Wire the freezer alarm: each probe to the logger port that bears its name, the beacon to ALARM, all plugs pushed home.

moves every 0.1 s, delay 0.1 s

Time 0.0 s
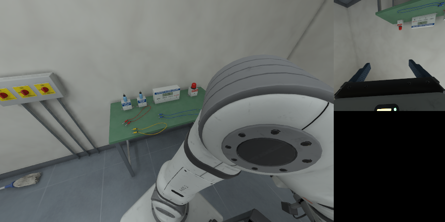C540 R593586306515507599401506514110e521519272 E456540

hold
E509502
E532506
E565513
E601520
E629525
E646528
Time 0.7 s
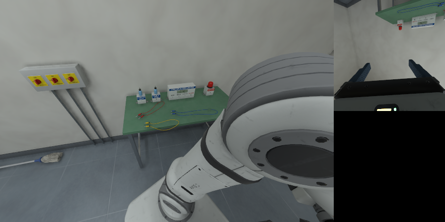C542 R606586287534507594406506533110e529518267 E468542

E648529
E636527
E610522
E574515
hold
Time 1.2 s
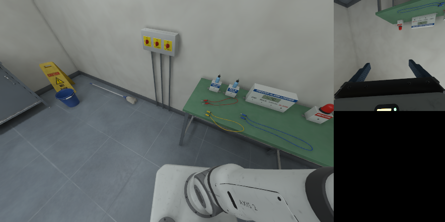C550 R618583205586507550450506586110e547516240 E508550

hold
hold
hold
hold
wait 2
B500500497
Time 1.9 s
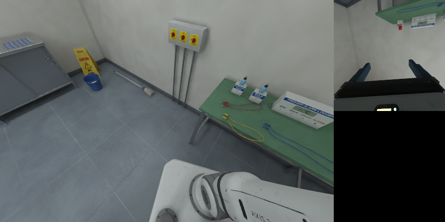C552 R613582189593507537462506592110e548515234 E516552

B501500491
B502500480
B503500467
B503501454
R499500499 B504501442
B505501431
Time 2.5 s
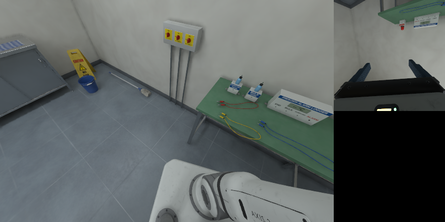C552 R613582189593507537462506592110e548515234 E516552

B506502421
R500500500 B506503411
B507504401
B507505391
B507507384
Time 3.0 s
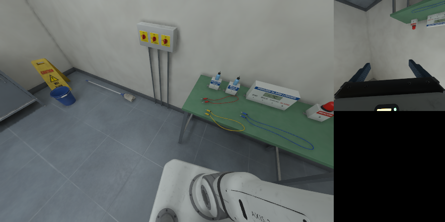C552 R613582189593507537462506592110e548515234 E516552

R499500499500501500500 B507509379
B509509374
B510511371
B508516376
R496499498 B509516373
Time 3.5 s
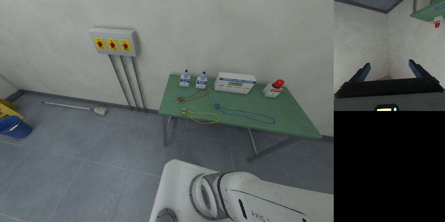C552 R613583189593507536463506593110e547515233 E516552

B510517369
B508521377
B505524382
B506523381
R505501503 B503526387
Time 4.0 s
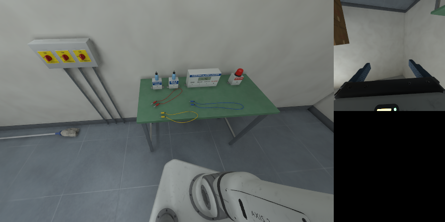C551 R613582189593507536463506593110e549515235 E516552

B498530409
R493499497 B500527425
B500527435
B499531453
R495499498 B500531460
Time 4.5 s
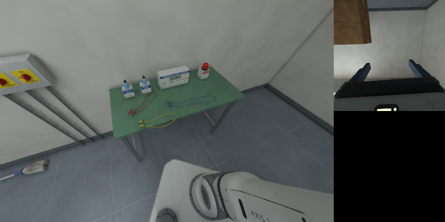C552 R613583189593508536463506593110e546515233 E516552

R501500501500499500500 B500531468
B500533480
B505533491
R499500500 B515533500
B528532503
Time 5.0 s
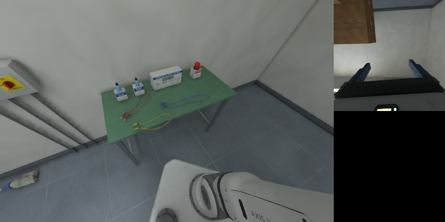C551 R613582189593507537462506592110e548515235 E516552

B539530505
B548529510
B554528514
R501500501 B558527519
B559526521
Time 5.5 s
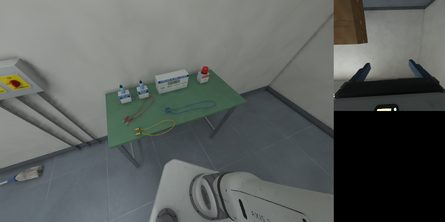C551 R613582189593507537462506592110e548515234 E516552

B557524521
B552523518
B544523516
B533522511
B521522504
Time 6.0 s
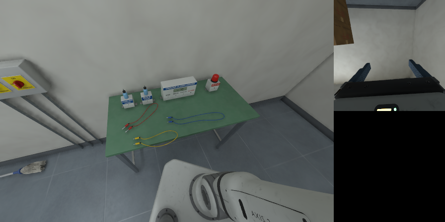C552 R613582189593507537462507592110e548515233 E516552

hold
R499500498
hold
hold
hold
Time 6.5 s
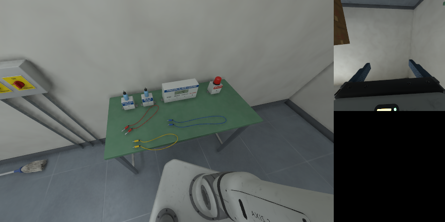C551 R613582189593507537462506592110e548515234 E516552

hold
hold
R504504505498498501500 B500500500
R509510513495494503500
R516519525491489507500
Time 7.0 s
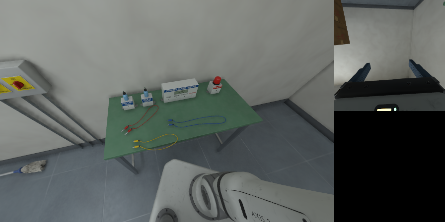C551 R614583190592508538462507592110e548515234 E516552

R521528535487484509500
R522535543482479510500
R521539549479475509500
R518538549477473508500
R514536546477473506500
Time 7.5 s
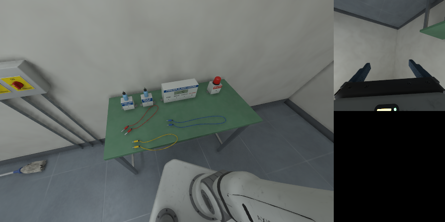C552 R623597207575531558435521573110e552515235 E516552

R510534543477472504500
R507532541478472502500
R506529538479471500500
R505526536480471498500
R504524534480470496500
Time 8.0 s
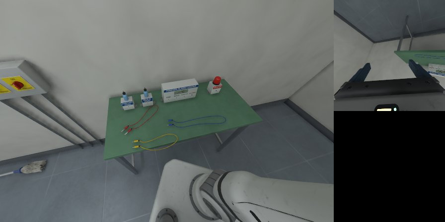C552 R628614228541560569410536523110e559515238 E516552

R504522533481470495500
R505519534483469494500
R506517534485469493500
R506516535487468491500
R506514536488468491500
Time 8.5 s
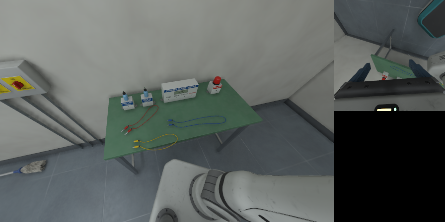C552 R631625247510580559420542457110e565516243 E516552

R506512539489468490500
R506510542491467490500
R503509546493467490500
R502508548494467490500
R499506552496466491500
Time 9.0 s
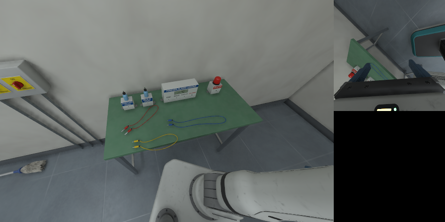C552 R633631265495588548460542419110e569516249 E516552

R496505556498465491500
R491504561500466492500
R486504564502466493495
R480503566503465494500
R477503566504465494488
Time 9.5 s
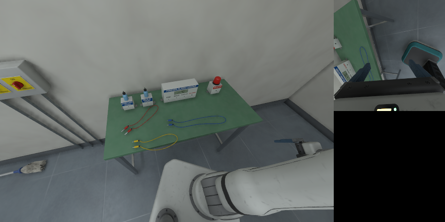C552 R630633293483591538519540410110e573517259 E516552

R471503566504465495500
R466503565505465495494
R461504563505465496500
R458504561506466496493
R454504558506466496500
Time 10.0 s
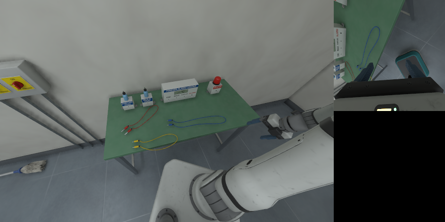C552 R616635325471591529570541441092e575520272 E516552

R451505555506466496493
R447505552506467497500
R444506549506468498493
R441506545506468499500
R439507542506468499494
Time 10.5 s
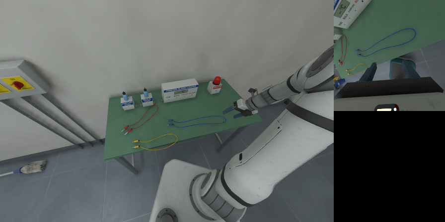C552 R591638352463591518592538494071e571523288 E516552

R437507538506469499500
R435508534506470499493
R433508530507470500500
R431509527507470500493
R430509523506471500500
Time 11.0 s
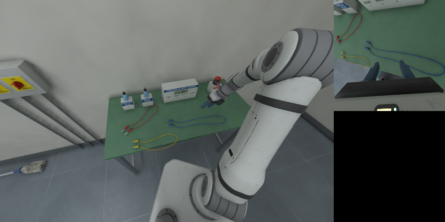C552 R560642371460591505582533547058e561527302 E516552

R429510519506471500494
R428511514506472501500
R427511511506472502493
R427512507505473502500
R427512503505473502494
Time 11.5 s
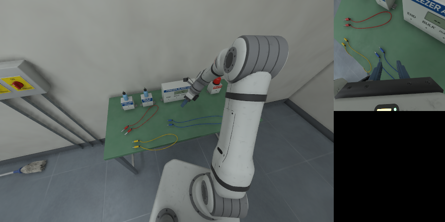C552 R521648380460591493544526586038e543535316 E516552

R427513499506473502500
R428513495506474503500
R428515491505474503500
R429515488505474503500
R430516485505475503500
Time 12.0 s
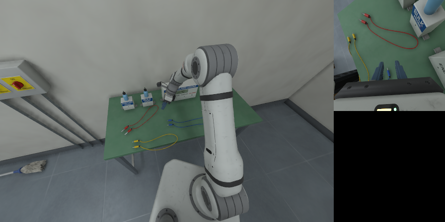C552 R489654379463591484504519598032e527541320 E516552

R431516481505475503500
R432517477504475503500
R433518475504475503500
R435519472504476504500
R439519471504477504500
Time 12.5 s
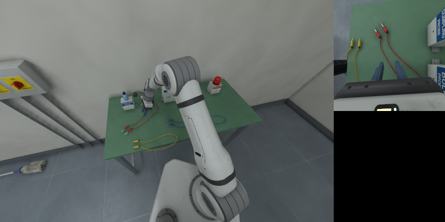C552 R454662370468591475460511591032e507550322 E516552

R446518471504479504500
R454516474503482504500
R464514478503486503500
R472511482502489502500
R481508488502492502500
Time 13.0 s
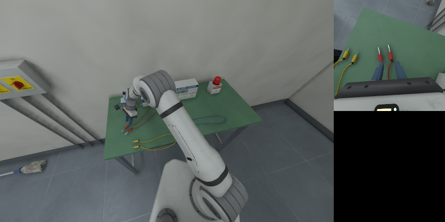C552 R427672355473592470430502571032e489561318 E516552

R488505493501495502500
R495503497
hold
R500499500500500500500
R501499500
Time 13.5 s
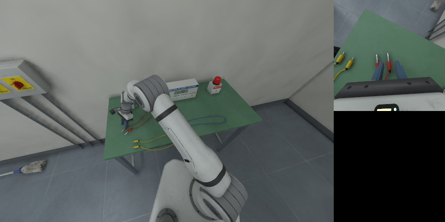C552 R423674353473591470425500567032e487562317 E516552

hold
hold
R502508502500499500500
R504516503500497500500
R505520503
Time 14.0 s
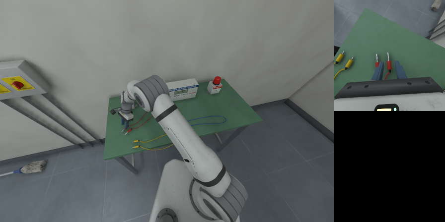C552 R423676353473591470425500566032e486563318 E516552

R503517501
R501512500
R500508500
hold
hold
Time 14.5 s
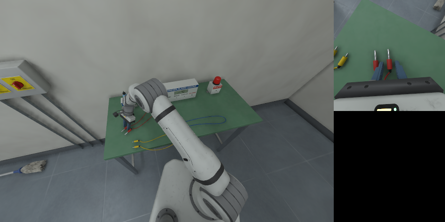C552 R424682354474591469424500565032e485567320 E516552

R500502500501499500468
hold
hold
hold
hold
hold
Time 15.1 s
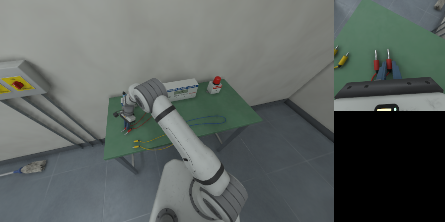C552 R424682354474591469423500564014e485567320 E516552

hold
hold
R499493501
R500484501500501500500
R505469503500504500500
R513461505500509500500
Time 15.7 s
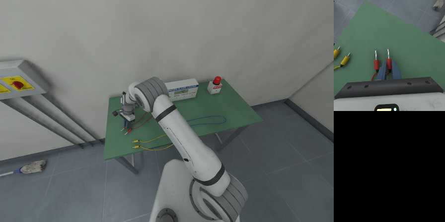C552 R425676354474592470424500565014e487563319 E516552

R524463511501514500500
R535472515501518500500
R542484519501519500500
R545493520501520499500
R545499520501520499500
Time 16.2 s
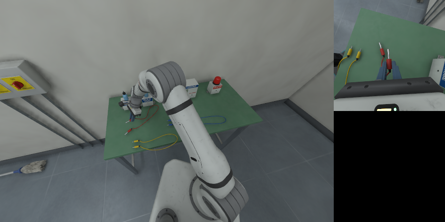C552 R439664361466592479444498583014e498550316 E516552

R545500520501520499500
R546500520501520500500
R546500520501520500500
R546500520501520499500
R546500520501520499500
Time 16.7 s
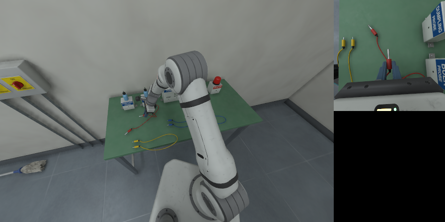C552 R462664370462592493475497597014e511544317 E516552

R547500519501521499500
R547500520501521500500
R547500520501520499500
R546500520501520499500
R547500519501520499500
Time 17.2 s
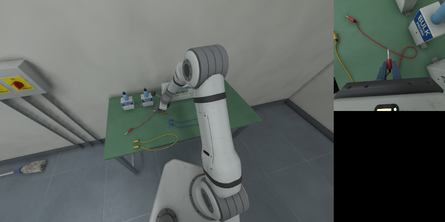C552 R488664381463592509514496599014e526540318 E516552

R547501519501520500500
R547501520501520500500
R547500519501520499500
R547500519501520499500
R548500519502520499500
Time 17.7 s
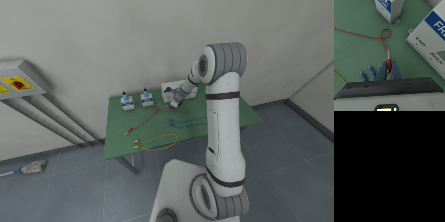C552 R509664390468592521544494590014e534539319 E516552

R548501519502521499500
R548500519501521499500
R547500519501520500500
R548500519501520500500
R548500518501520500500
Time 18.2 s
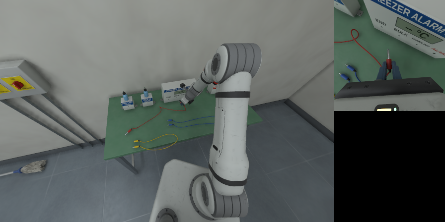C552 R532665399478592533572493569014e544539321 E516552

R548500519501520499500
R545504520501520499500
R541508523502520499500
R530516526501520500500
R519521527501518500500
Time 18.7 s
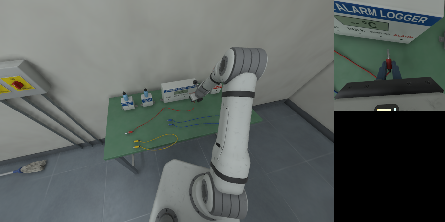C552 R555667410491591540591491540014e552543325 E516552

R509520521501512500500
R503513513501507499500
R500505505
hold
hold
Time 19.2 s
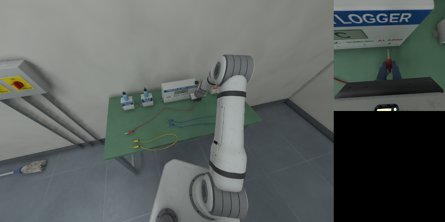C552 R558674417498591541596490525014e553552332 E516552

hold
hold
hold
R501499504
R503498507
R502499509
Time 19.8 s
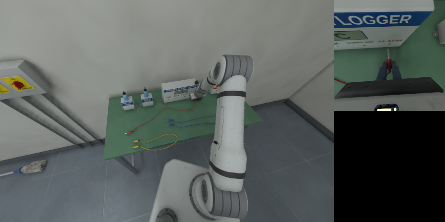C552 R559674419498591541596490526014e553552332 E516552

R501499509
R498500510
R497500511
R496500512
R496499514
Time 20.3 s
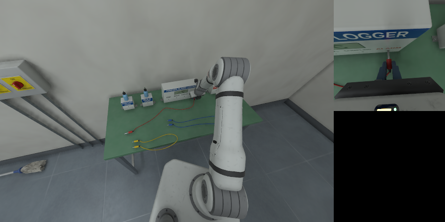C552 R558674423499591541596490525014e553555334 E516552

R496500514
R495500516
R495500517
R495500519
R496500515
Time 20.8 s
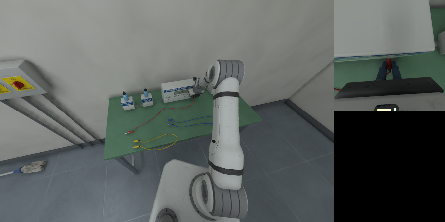C551 R557674429499592540596490525014e551558337 E516552

hold
hold
R498500507
R499500502
R500500500
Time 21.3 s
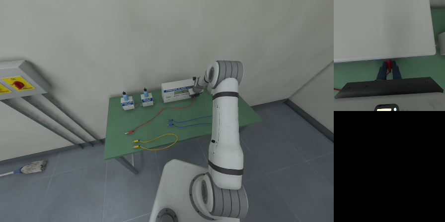C551 R557674429499592540596490525014e551559338 E516552

R500499498
hold
R500499498501500501500
hold
hold
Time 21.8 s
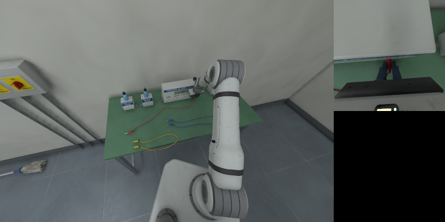C552 R557674429498591541596490525014e552558336 E516552

hold
R500499499500500500510
hold
hold
hold
hold
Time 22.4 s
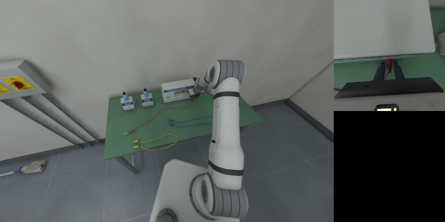C552 R557674429498591541596490525024e552558337 E516552

R501500500
hold
R500500500
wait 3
R501493496500500500503
R500486491500499500507
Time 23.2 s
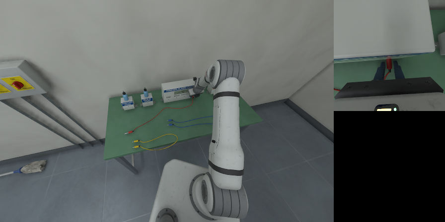C552 R557674429498591541596490525024e552558337 E516552

R494478482500496500500
R485476475500492500500
R471480470499487500500
R459488467498484500500
R449496466498481500500
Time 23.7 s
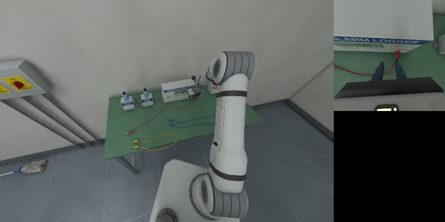C552 R549664418493591540592491538031e550548329 E516552

R446499466499481500500
R446500467499481500500
R446501467498481500500
R445501467498480500500
R445501466498480500500
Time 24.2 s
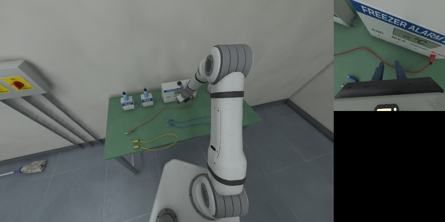C552 R520664399480592533573492568031e538540321 E516552

R446501466498481500500
R446501466498481500500
R446501467498481501500
R447501466498481501500
R447501466499481500500
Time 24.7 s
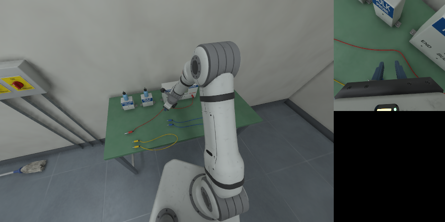C552 R496665384471593523550494587031e528537317 E516552

R447501466499481500500
R446501466498481500500
R447501466498481501500
R447501466498480501500
R447501465498480500500
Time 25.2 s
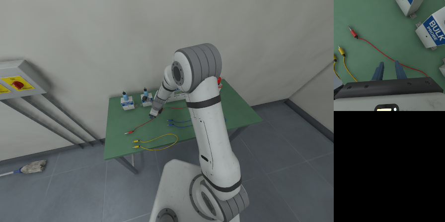C552 R469665367466593511519496598031e516537312 E516552

R447500466499481500500
R447501466499481500500
R450503467498481501500
R454507470498481501500
R464514476498482501500
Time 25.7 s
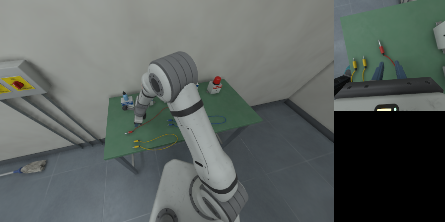C552 R443666351465594496485498599031e502540307 E516552

R475520482499484500500
R487519490499488500500
R495514496
R499506499500498501500
R500502500
